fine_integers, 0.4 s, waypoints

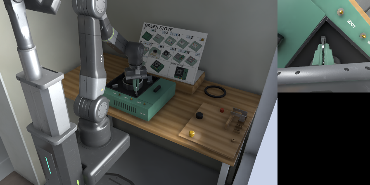R 382 -27 106, 0 0 -100, -70 72 0, 3. Base. Camera -581 -654 829, 71 45 -55, 53 -85 -1
38152,-2652,10553,-11762,29068,30,293,0,0,0

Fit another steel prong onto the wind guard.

38182,-2715,10180,-11767,29077,11,1293,1,-7,-2
